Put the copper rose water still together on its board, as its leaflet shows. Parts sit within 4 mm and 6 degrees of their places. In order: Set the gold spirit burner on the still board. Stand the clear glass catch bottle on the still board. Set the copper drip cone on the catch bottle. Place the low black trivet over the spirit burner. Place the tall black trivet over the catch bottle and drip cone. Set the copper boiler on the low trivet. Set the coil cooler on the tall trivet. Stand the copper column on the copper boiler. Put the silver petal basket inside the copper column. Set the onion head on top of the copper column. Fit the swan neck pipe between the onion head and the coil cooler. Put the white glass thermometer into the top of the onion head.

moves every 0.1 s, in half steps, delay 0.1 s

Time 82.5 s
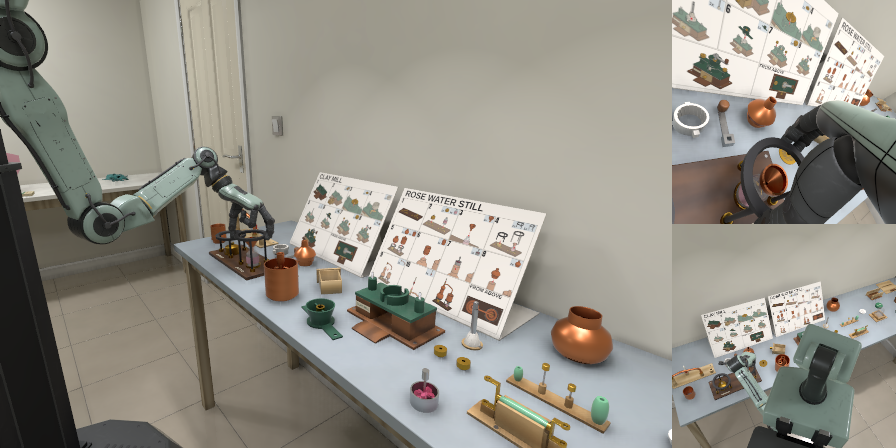C516 R433593547500600497599499490096t520500649i530615650m508615650r487552567e355565482

R500502500t501515501i500493501m500491500
Rt500501500i500499500m500499500
Rt500499500i500501500m500501500
hold
Ri500501500m500501500
Rt500500501i500501500m500501500
Rt500497500i499500501m500505500
Rt500492499i500507499m500509500r500498505
Rt500492498m500507500r500496508
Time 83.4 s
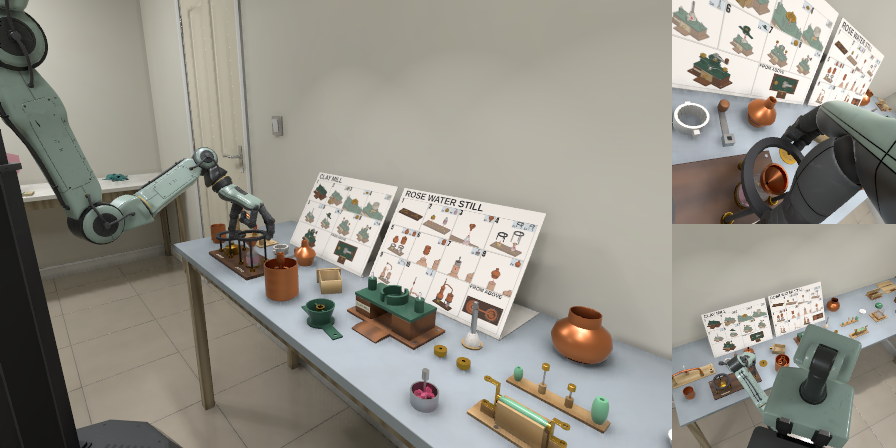C516 R433594547500600497599499490107t519494649i530619651m508621650r487552568e355565482

Rt500494499m500503500r500497509
Rr500499507
Rr500500505
R500498500
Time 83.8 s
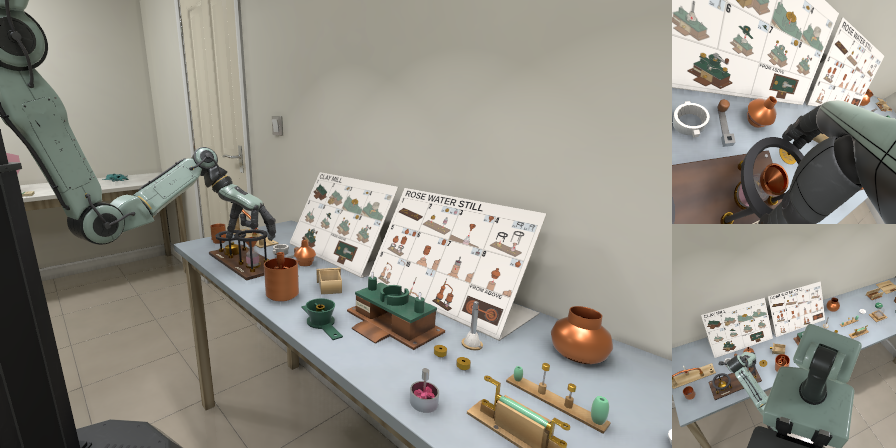C516 R433594547500600497599499490115t519488648i531624649m508625650r487549578e355565482

hold
hold
hold
R500490500
R500480498
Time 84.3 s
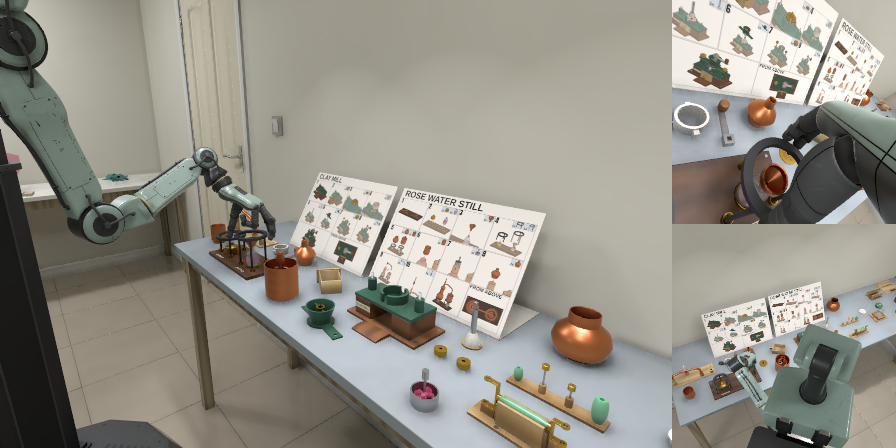C516 R433593547500600497599499490115t519488648i531624649m508624650r487549579e355565482

R504470493
R510466483498500500500t500504501i500496501m500499500
R524468461t500508501i500493501m500495500
R537472440t500510501i500490501m500492500
